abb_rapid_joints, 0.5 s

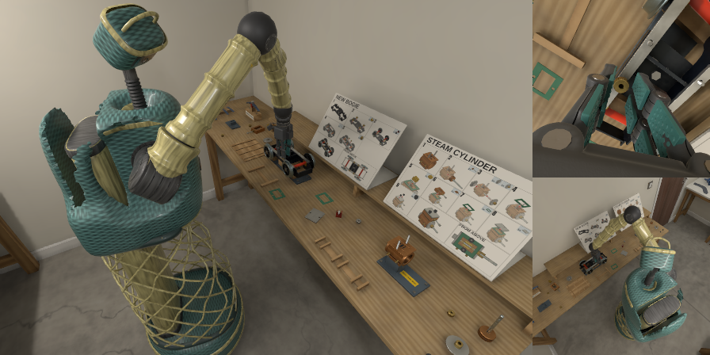R joints 137 -12 39 105 -32 -38 122, 605 175 127, 1 -1 -100, 86 52 0, 24. Torso joints 725. Base. Camera 226 -985 883, 19 78 -60, 96 -26 -4
MoveAbsJ [136.5,-11.8,38.6,105.1,-32.3,-37.7,121.7], vmax, fine, tool0;
g_MoveTo 23.8;
Set_torso [724.9];
Set_base [0.0,0.0,0.0];

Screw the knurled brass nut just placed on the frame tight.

MoveAbsJ [128.1,-3.1,47.7,105.0,-51.5,-46.6,72.6], vmax, fine, tool0;
